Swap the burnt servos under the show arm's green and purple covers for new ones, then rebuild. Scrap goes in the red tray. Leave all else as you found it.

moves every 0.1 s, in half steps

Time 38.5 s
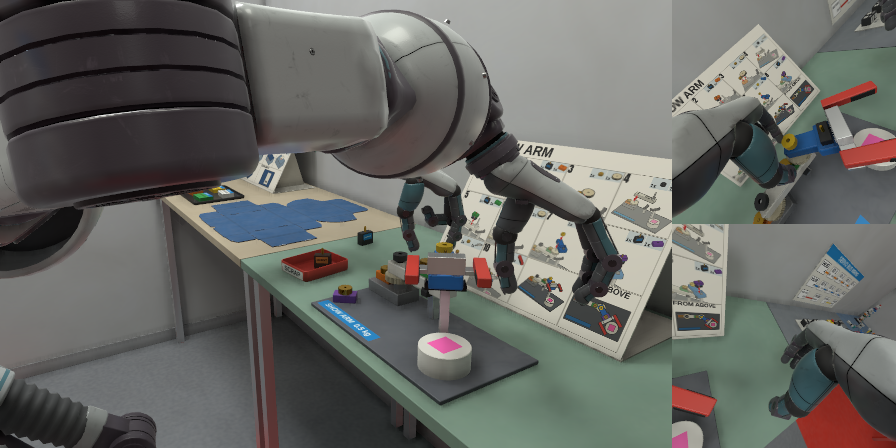C517 R566567404502600497595498470063t521515653i529599654m506597654e474503317 L540578476501600500400501491028t521474653i521405655m509445593e465529579

Rt500503500i500496500m500496500 L452500494
Rt500503500 L456500468i501508500e508492486
Rt500502500i500498500m500499500 L476500448i501508500e524490465
Rt501516498i500490499m500495499 L507500439i500504500e534494453
Rt500501500i501500500m500500501 L536502456i500499500e530502458
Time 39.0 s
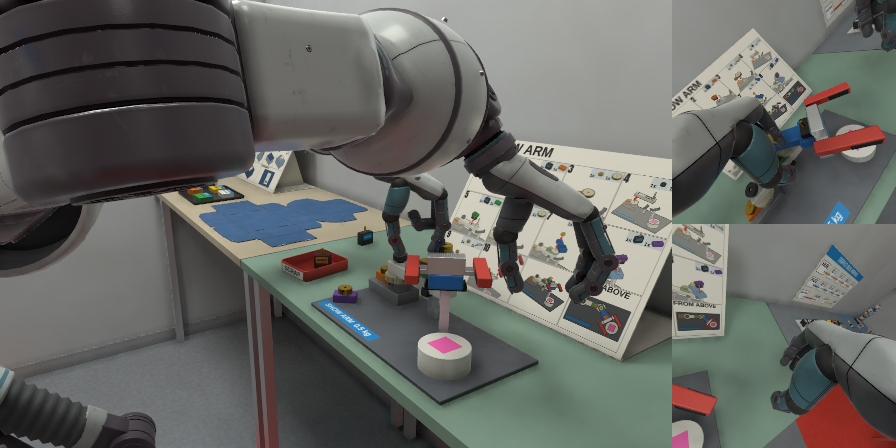C517 R565567404502600497595497470044t522527652i529590654m506593654e474502317 L535577467501600500400501490023t521474654i522415655m509445593e468528575

Rt500498500i500503500m500501500 L552500485e518502474
L547498515i499497500e502502497
Rm500501500 L534498537e489498514
L512500549i499497500
L491500553i499499500
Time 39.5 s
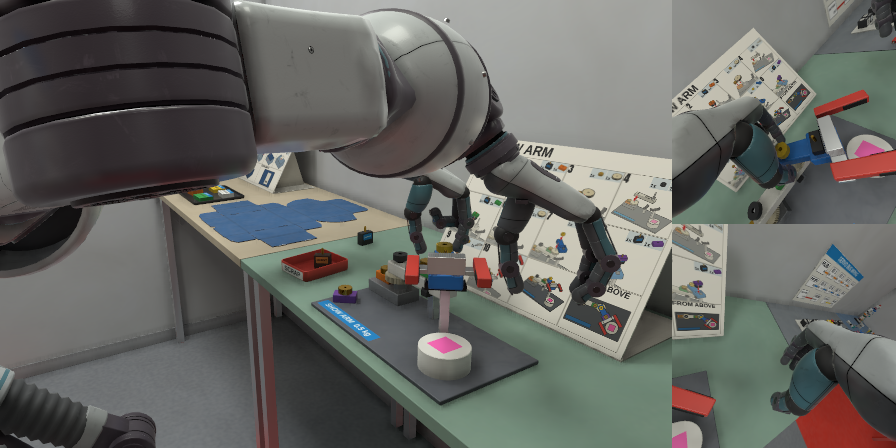C517 R566567404502600497595497470053t521521653i529595654m506596654e474502317 L544577472500600500400500491027t521473654i522407655m509445593e468528574

L470502542i499502499
L454500521i500505499
L450500493i500506499
L455500466e508494491
L476500448i500506499e523492470
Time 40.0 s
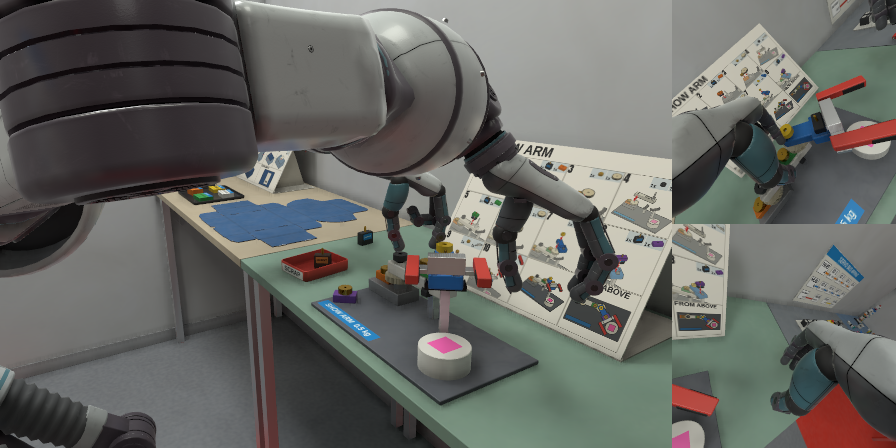C517 R565566405502600497596497471053t521521653i529595654m506596654e474503317 L534577474501600500401501489025t521474653i522412654m509445593e464529580

L505500438e534494453
L535500454e530496455
L552502485e518498471
L546502516i499498501
L533500539
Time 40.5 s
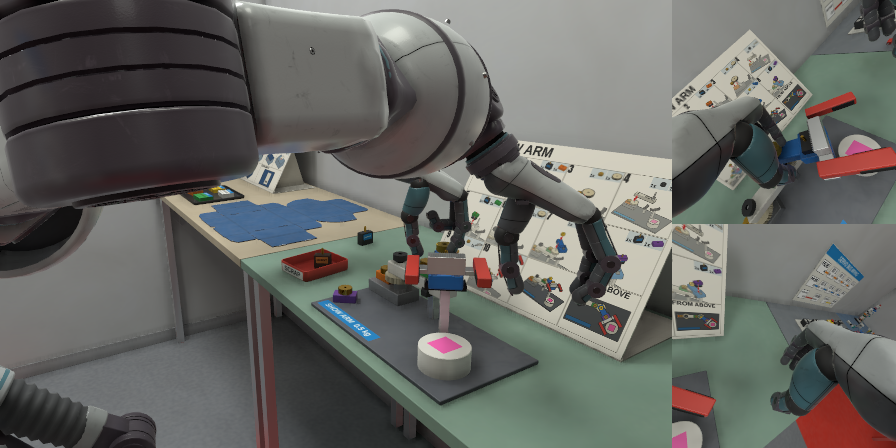C517 R566567404502600497595497470053t521521653i529595654m506596654e474502317 L543577467500600500400500491024t521474654i523413654m509445593e470528572

L512498549i499497501
L490500555i499498500
L468502541
L454500521i500504499e479498531
L450498493i500506499e493490507
